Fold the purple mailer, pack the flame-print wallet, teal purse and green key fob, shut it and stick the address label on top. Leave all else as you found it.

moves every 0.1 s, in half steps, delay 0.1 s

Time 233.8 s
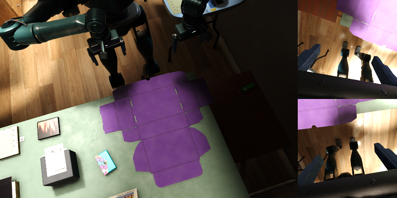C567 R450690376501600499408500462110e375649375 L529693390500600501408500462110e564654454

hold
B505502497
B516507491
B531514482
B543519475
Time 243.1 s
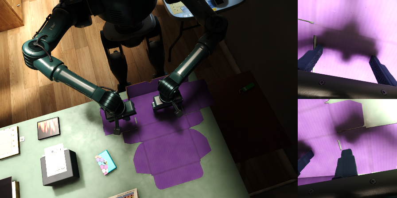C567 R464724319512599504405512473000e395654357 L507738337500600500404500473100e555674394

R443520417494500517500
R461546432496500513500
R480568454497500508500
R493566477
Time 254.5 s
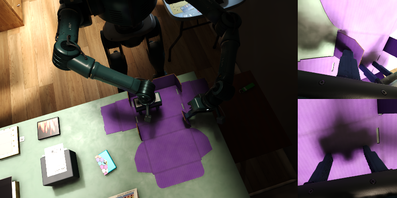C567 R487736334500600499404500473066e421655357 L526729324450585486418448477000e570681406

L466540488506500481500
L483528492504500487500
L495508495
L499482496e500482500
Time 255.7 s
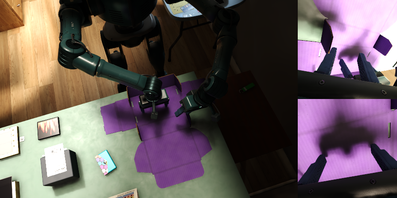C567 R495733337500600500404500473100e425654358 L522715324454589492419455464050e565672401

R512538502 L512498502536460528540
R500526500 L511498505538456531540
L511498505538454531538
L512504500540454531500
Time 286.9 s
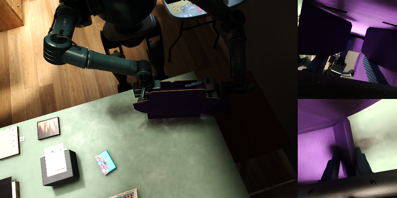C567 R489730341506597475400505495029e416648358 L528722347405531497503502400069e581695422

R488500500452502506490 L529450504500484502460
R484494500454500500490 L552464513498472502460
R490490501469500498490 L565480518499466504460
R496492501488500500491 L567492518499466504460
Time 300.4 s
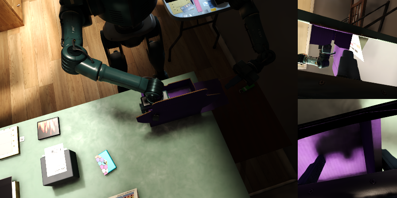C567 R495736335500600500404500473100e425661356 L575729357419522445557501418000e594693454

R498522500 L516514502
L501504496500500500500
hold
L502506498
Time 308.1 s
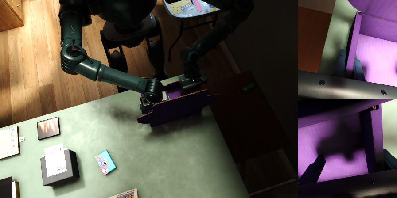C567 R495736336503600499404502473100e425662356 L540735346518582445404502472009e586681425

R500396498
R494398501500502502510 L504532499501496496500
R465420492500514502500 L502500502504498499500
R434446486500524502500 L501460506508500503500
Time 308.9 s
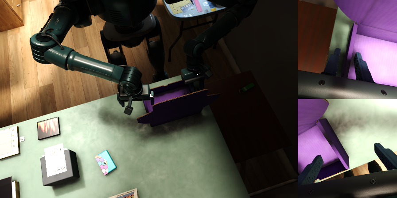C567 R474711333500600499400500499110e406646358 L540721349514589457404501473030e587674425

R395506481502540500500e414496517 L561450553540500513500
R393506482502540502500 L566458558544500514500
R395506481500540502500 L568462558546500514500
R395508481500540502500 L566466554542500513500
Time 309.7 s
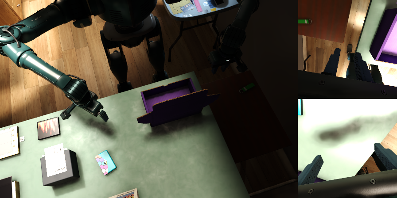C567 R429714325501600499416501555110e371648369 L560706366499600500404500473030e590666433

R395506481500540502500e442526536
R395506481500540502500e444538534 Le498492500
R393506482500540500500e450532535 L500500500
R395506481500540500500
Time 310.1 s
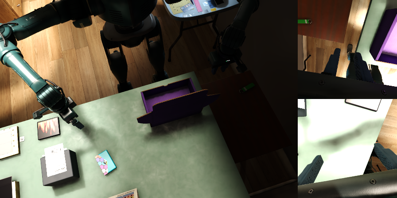C567 R407715321500600499436501577110e358653376 L560706366500600500404500473030e590665433

R393506482500540502500
R395506481500540502500
R395506481500538500500
R403510482500536500500
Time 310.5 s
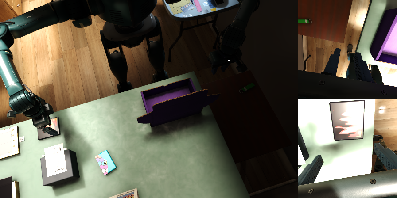C567 R384716317500600499462501592110e350658383 L561706366500600500404500473030e590665434

R438526490500522502500
R477546497500508502500
R500558498
R502556500
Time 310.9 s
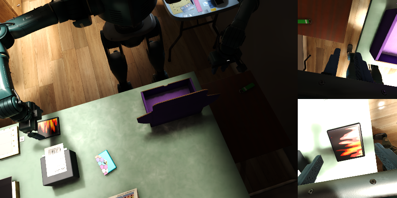C567 R373723315500600500475500597110e347662386 L561706366500600500404500473030e590665434

R502534500
hold
hold
R500500500
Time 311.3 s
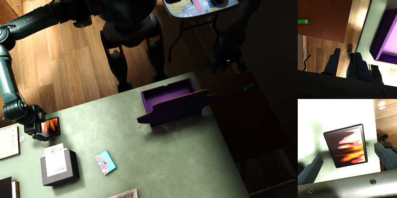C567 R373729315500600500474500597110e348664385 L561706366500600500404500473030e590665433

R500504500
R500522500
R500540500
R498542500
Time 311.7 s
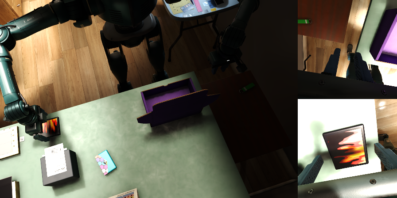C567 R373732315500600500474501597110e348664385 L561706366500600500404500473030e590665433

R498532500
R500516500
hold
R500504500
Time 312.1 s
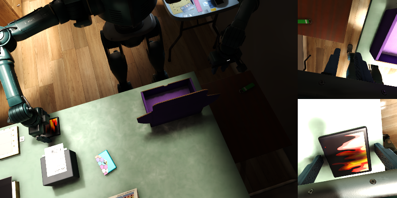C567 R373737315500600499475501597110e348666384 L560706366500600500404500473030e590665433

R500504500500500500468
hold
hold
hold
hold
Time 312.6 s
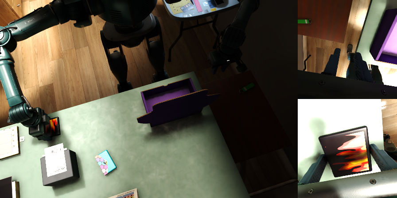C567 R373737315500600499475501597088e348666384 L561706366500600500404500473030e590665433

hold
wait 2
R502458502
R508414503500498500500
R539406505500488500500
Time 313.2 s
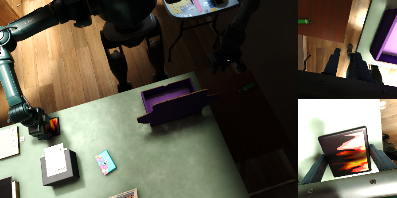C567 R373734315500600499475501597087e348665384 L560706366500600500404500473030e590665434

R570430513500476500500
R595458516500468500500
R605480517500464500500e527474474
R610490520502462500500
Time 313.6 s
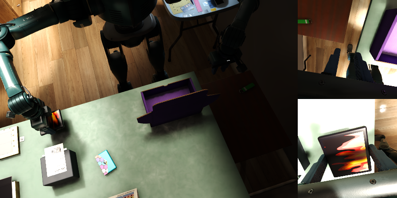C567 R386719317500600498460502592087e349661383 L561706366500600500404500473030e590665433

R610490520502462500500
R611492520500462500500
R611492520500462498500
R611490520500462498500
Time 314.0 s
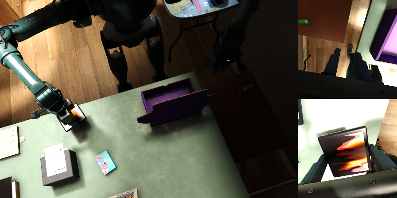C567 R409717321500600499436501577087e358656376 L561706366500600500404500473030e590665433

R610490520500462498500e561480460
R610492520500462500500e570476461
R610492520500462500500
R611490520500462500500
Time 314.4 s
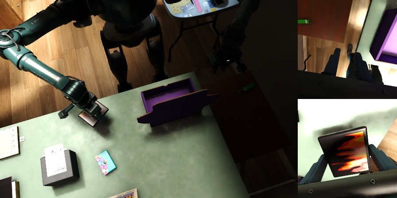C567 R433715326500600499417501556087e371652367 L560706366500600500404500473030e590665433

R610490520500462498500
R610490520502462498500
R610490520500462500500e590490478
R610490520500462500500e595488484
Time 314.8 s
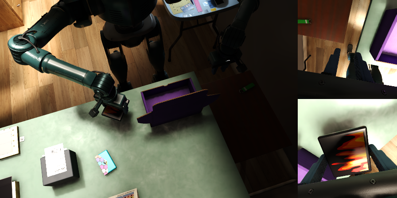C567 R456713330500600499405500531087e388650360 L560706366500600500404500473030e590665433

R610490520500464498500
R611490520500462498500
R610492520500462500500
R610492520500462500500
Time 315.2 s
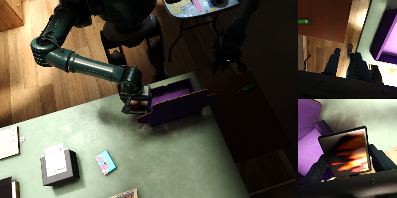C567 R480711335500600499400500503087e409649357 L560706366500600500404500473030e590665433

R605498519500464498500
R588530513498470498500
R565566504498480498500
R535596493500490500500
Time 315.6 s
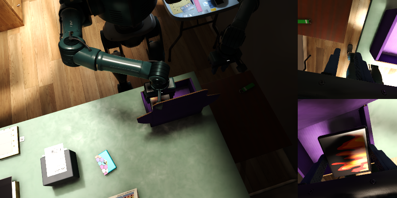C567 R501712338500600499403500478087e429653359 L561706366500600500404500473030e590665433

R511604489500496500500e520550497
R499588492
R499562496498500498511
R500534498
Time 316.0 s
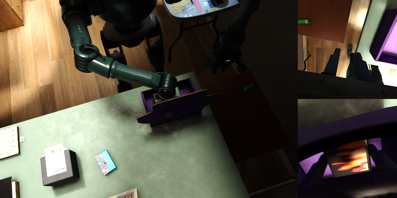C567 R506732337500600499404500473087e436663359 L560706366500600500404500473030e590665433

R500512500500500500500
hold
hold
hold
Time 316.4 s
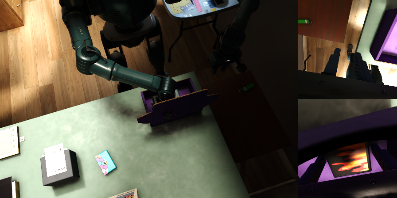C567 R506736337500600499404500473098e436666359 L561706366500600500404500473030e590665433

hold
hold
R498498498
hold
R500498500
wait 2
R500456502
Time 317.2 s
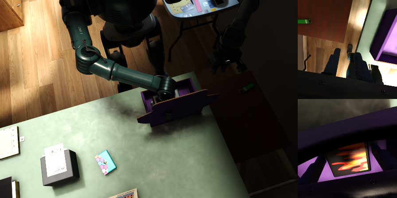C567 R506735337500600499404500473098e436666358 L561706366500600500404500473030e590665433

R498410502
R492388503
R480398503496498499490
R449428495489494495500
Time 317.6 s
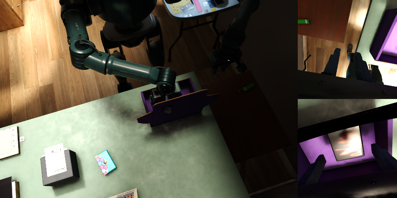C567 R505718337501600498404500472098e434658359 L561706366500600500404500473030e590665433

R416462491483488492500
R395484487478486489500e368466493
R392492488476486489500
R395496483477486491500
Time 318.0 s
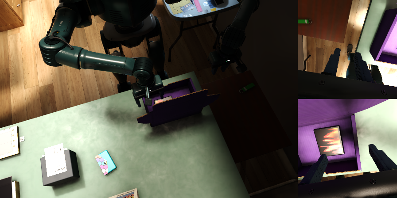C567 R487710335508599485407502464088e413649357 L560706366500600500404500473030e590665433

R398498475479486491500
R402502458481486490500
R408504443481488490500
R420508428483490492500e422522524
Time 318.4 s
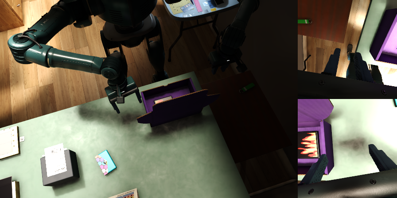C567 R466709329518594470411502455088e386649361 L560706366500600500404500473030e590665434

R431512416485492494500
R437512407487492496500
R441514407489492495500
R443514407487494496500
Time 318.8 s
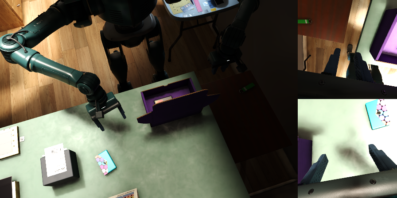C567 R451712311524589462414501449088e372655365 L561706366500600500404500473030e590665434

R443514407487494496500
R441512407487494496500
R448516410489494493500
R473530433491496495500
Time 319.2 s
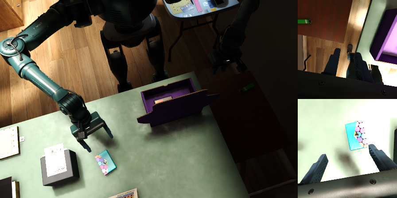C567 R439714291529585456417500444088e369661366 L561706366500600500404500473030e590665434

R501544460496498499500e522516485
R517550476
R518548480
R511532489
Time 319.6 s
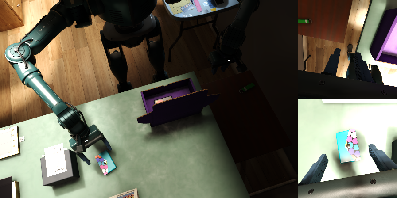C567 R439723282531583455418500443088e373665363 L561706366500600500404500473030e590665433

hold
R502500500
hold
R500500500
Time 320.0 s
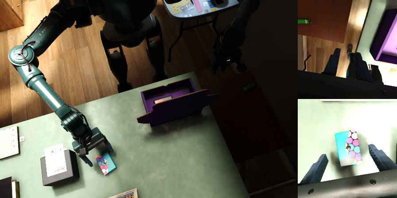C567 R440726281531583454418500443088e375667362 L560706366500600500404500473030e590665433

R500502498
R507512489500502500500
R514524480500506500500
R512530482
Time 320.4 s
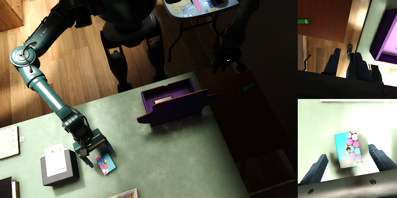C567 R441728279531583454417500444088e376667361 L560706366500600500404500473030e590665433

R507530489
R505528491
R505526491
R503516496
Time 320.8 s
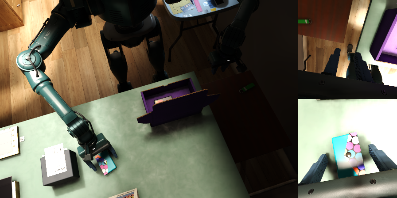C567 R443734276530583454416500445088e380671359 L560706366500600500404500473030e590665433

hold
hold
R500504500500500502460
hold
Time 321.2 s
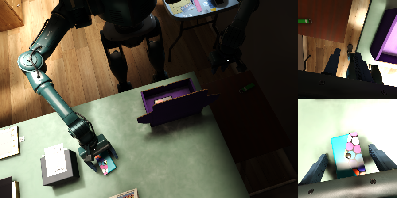C567 R443735276530583453416500445088e381672359 L560706366500600500404500473030e590665433

hold
hold
hold
hold
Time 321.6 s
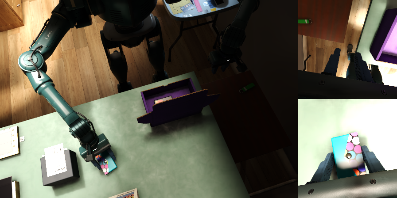C567 R443735276530583454416500445058e381672359 L561706367500600500404500473030e590665434

R497504496500500500500
hold
hold
hold
R500458502
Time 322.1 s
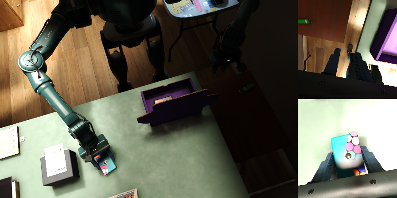C567 R443735276530583454416500445057e381672359 L561706366500600500404500473030e590665433

R503416508
R514402530500502500500
R524426559500504500500
R533452580500506500500e472456520
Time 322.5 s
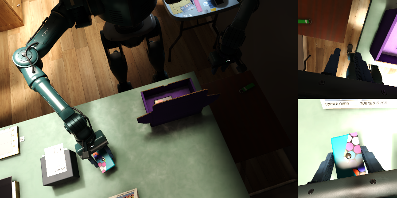C567 R444722279530583454416500446057e379666360 L561706366500600500404500473030e590665433

R538474594500506500500e478462517
R543482599502506500500
R543484599502506500500
R541486600500506500500
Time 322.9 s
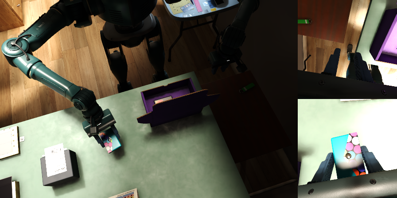C567 R452714298528583452414499450057e374658364 L560706366500600500404500473030e590665433

R543486599500506500500
R547484597502506500500
R555484594502506500500
R567486582500508500500e560466484
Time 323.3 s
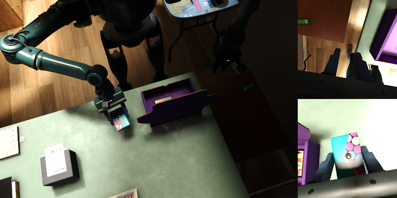C567 R461711319525583451411500454057e375654364 L560706366500600500404500473030e590665433

R580490570500510500500
R592494553500512500500
R600498537502514500500
R604500523502514500500
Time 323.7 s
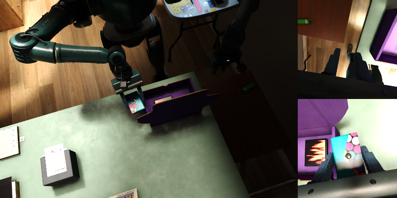C567 R477709334522583449408499460057e392647360 L561706366500600500404500473030e590665433

R605504517500514498500
R598522511498512498500
R581546506500510500500
R550576496500506500500
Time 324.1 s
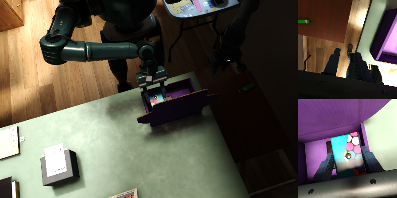C567 R498711338516583447405500470057e417648358 L561706366500600500404500473030e590665433

R521594489
R503586492
R499562496500500498511
R500532498
